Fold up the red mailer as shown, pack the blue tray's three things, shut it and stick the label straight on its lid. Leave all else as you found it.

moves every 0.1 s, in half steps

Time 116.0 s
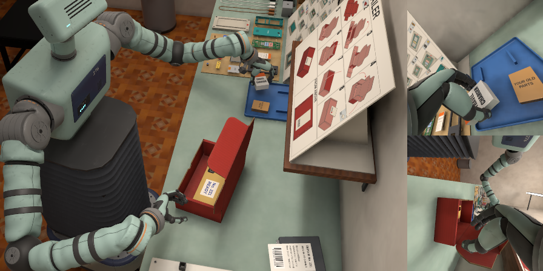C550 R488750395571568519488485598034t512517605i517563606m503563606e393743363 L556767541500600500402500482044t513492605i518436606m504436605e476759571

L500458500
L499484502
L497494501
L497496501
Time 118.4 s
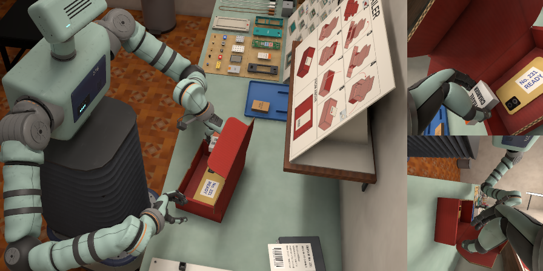C550 R488750395571568519488485598034t512517605i517563606m503563606e392743363 L513756455500600501404500530044t513492605i518436606m504436605e492751528

L464496412497508501500
L464496409497508501500
L464498412498508499500e502460436
L469518421498508499500e512452455
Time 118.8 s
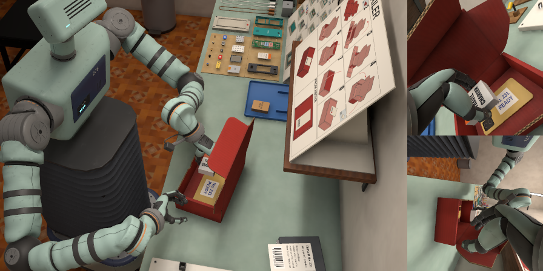C550 R488750395571568519488485598034t512517605i517563606m503563606e392743363 L506757435500600501406500535044t513492605i518436606m504436605e491745512

L477540432497506501500e506464467
L487566455e496494482
L493578478
L498564495
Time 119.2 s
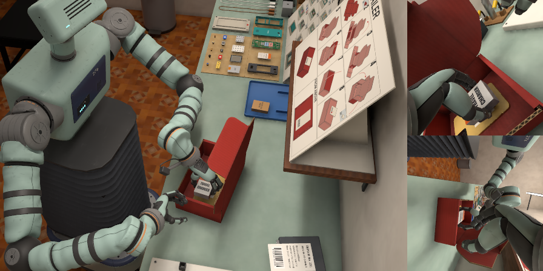C550 R488750395571568519488485598034t512517605i517563606m503563606e393743363 L503772426500600500407500537044t513492605i518436606m504436605e490743507

L500542500t501491500i499506499m500502500
L499518502t500497500i500502500m500501500
L498504504t500501500i500499500m500499500
Lt500501500i500499500
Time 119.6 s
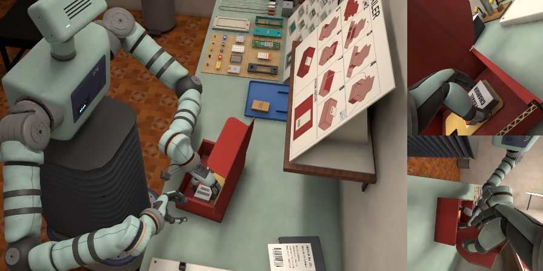C550 R488750395571568519488485598034t512517605i517563606m503563606e393743363 L503776426500600500407500537046t513493605i518435606m503435605e489745508

Lt500502500i500498500m500498500
Lt500502500i500498500m500497500
Lt500505500i500493500m500493500
Li500491500m500492500
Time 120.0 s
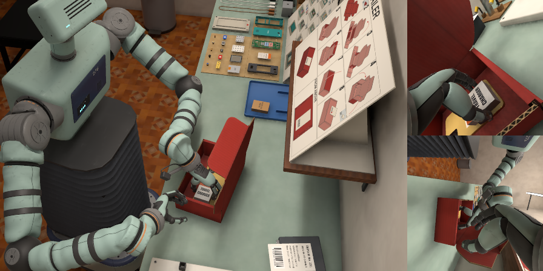C550 R488750395571568519488485598034t512517605i517563606m503563606e393743363 L503776426500600500407500537054t513497605i518430606m503430605e489745508

Lt500501500
hold
Lt500498500
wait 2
L497454505
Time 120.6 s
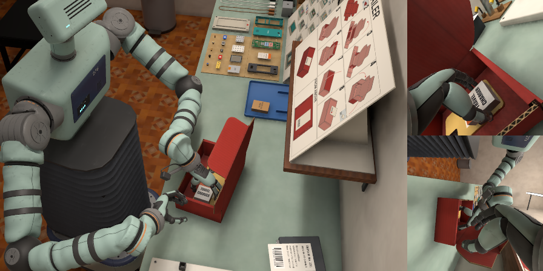C550 R488750395571568519488485598034t512517605i517563606m503563606e393743363 L503776426500600500407500537059t513496605i518425606m503426605e489745508

L498414512500502500500
L505412530500508500500e523472512
L515428550501514498500
L523458573500522500500
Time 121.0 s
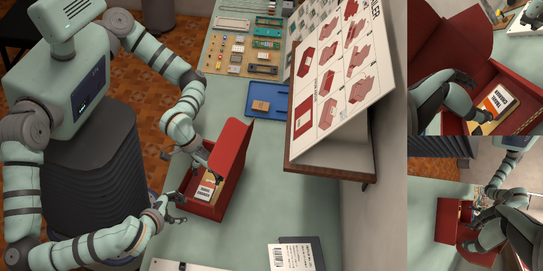C550 R487750395571568519488485598034t512517605i517563606m503563606e393743363 L505759431500600499409501542059t513496605i518425606m503426605e494740512

L530484590502528501500t500502500i500498500m500497500
L534494596502530501500
L534494596500532500500
L532494595500532500500
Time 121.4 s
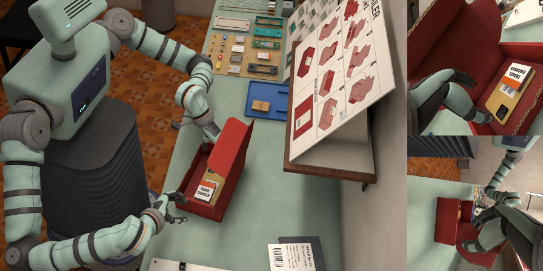C550 R488750395571568519488485598034t512517605i517563606m503563606e392743363 L512757451500600499421500561062t513498605i518423606m503423605e499742535

L533496593500530500500
L533496593502530501500
L535496594502530501500
L533496593500532500500e475500588
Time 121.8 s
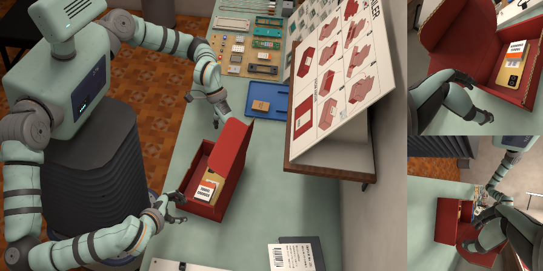C550 R488750395571568519488485598034t512517605i517563606m503563606e392743363 L519757471500600500438500578063t513498605i518423606m503423605e496741558

L532496595500532500500e470500579
L532498595501532498500e470494572
L530500594501532498500e470490563
L528500593502534501500e472490555
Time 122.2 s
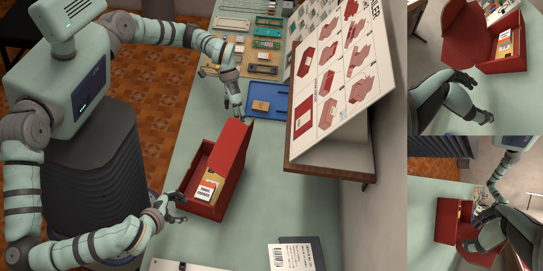C550 R488750395571568519488485598034t512517605i517563606m503563606e392743363 L527757492500600499459501591063t513498605i518423606m503423605e489741575

L527502592502534501500e474490545
L527504592501534498500e478492538
L528504593501536498500e482490531
L529506592503536499500e490486520
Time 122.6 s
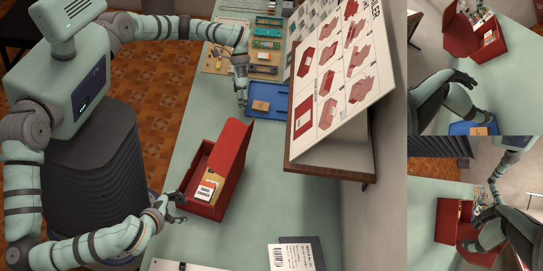C550 R488750395571568519488485598034t512517605i517563606m503563606e393743363 L533758513500600499484501599063t513498605i518423606m503423605e484739585

L531506584503536499500e501486507
L544512559502536501500
L561518527502536501500
L574524496503536499500
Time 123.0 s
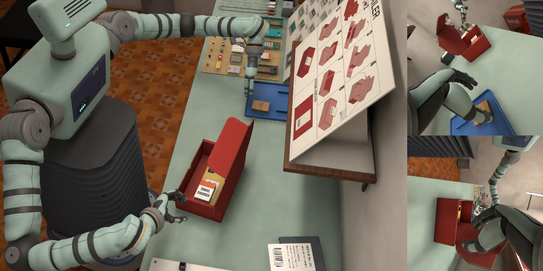C550 R488749395571568519488485598034t512517605i517563606m503563606e393743363 L544761526499600499511502599063t513498605i518423606m503423605e487736582

L575524476504532497500
L548512477504520497500
hold
hold
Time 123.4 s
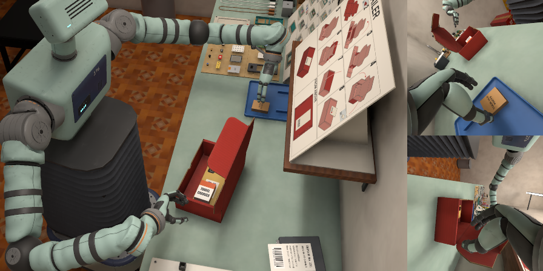C550 R488750395571568519488485598034t512517605i517563606m503563606e392743363 L554764522499600499527501596063t513498605i518423606m503423605e496733569

hold
L498498499
hold
L499500497
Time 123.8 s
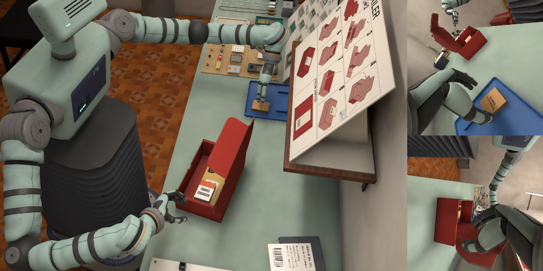C550 R488750395571568519488485598034t512517605i517563606m503563606e392743363 L554764522500600500526500596063t513498605i518423606m503423605e496733568

L499498497
hold
L498496499
hold
hold
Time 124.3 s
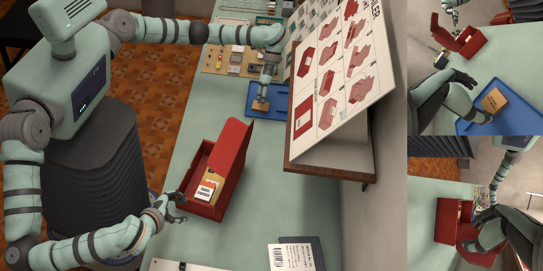C550 R488750395571568519488485598034t512517605i517563606m503563606e392743363 L555765522500600500526500596063t513498605i518423606m503423605e497733568

L497524501
L497550501
L497554501
L497546501
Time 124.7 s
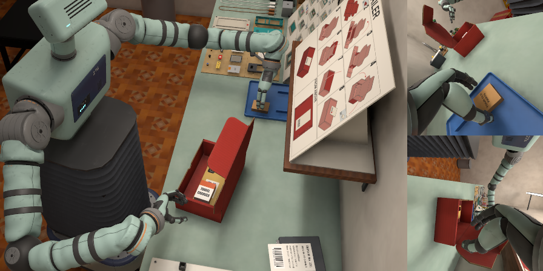C550 R488750395571568519488485598034t512517605i517563606m503563606e392743363 L555773522500600500526500596063t513498605i518423606m503423605e495737567

L498534499
L497524501
L497512501
hold
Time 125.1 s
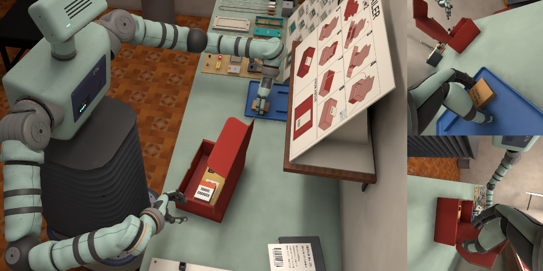C550 R488750395571568519488485598034t512517605i517563606m503563606e392743363 L555780522500600500526500596063t513498605i518423606m503423605e495740565

hold
Lt500498500i500501500m500503501
Lt500496500i500503500m500505501
Lt500496500m500505500
Lt500496500i500503500m500505500
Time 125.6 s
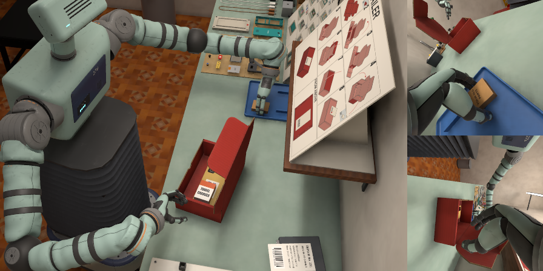C550 R488750395571568519488485598034t512517605i517563606m503563606e392743363 L555780522500600500526500596056t513495605i518426606m504426605e495740565

Lt500496500i500503500m500505500
Lt500496500m500505500
Lt500496500i500503500m500505500
Lt500496500i500503500m500505500
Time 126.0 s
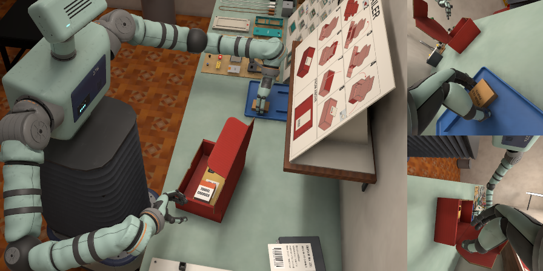C550 R488750395571568519488485598034t512517605i517563606m503563606e392743363 L555780522500600500526500596048t513490605i518429606m504431605e495740565

Lt500496500i500504500m500505500
Lt500496500m500505500
Lt499500500i500504500m500502500
Lt500501500i500504500m500500499
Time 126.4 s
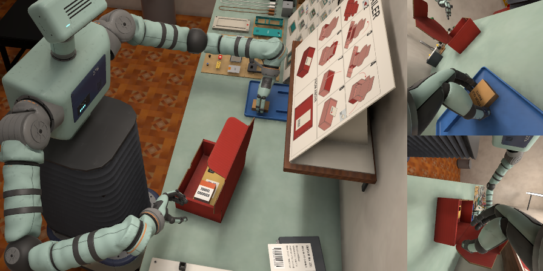C550 R488750395571568519488485598034t512517605i517563606m503563606e392743363 L555780522500600500526500596044t513489605i518432606m504434605e495740565

Li500505500
Li500506500
Lm500500501
Lt500497500i500502500m500500501
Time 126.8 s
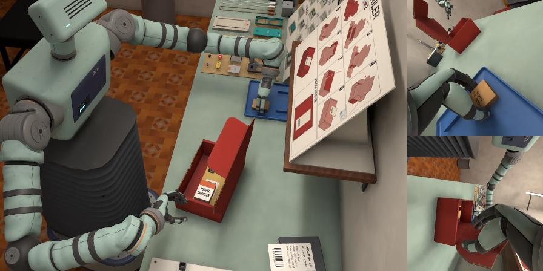C550 R488750395571568519488485598034t512517605i517563606m503563606e392743363 L555780522500600500526500596044t513490605i518435606m504433605e495740565

Lt500492499i500504499m500501500
Lt500488498i499507498m500503499
hold
Lt501489499i499510499m500504500
L497496501
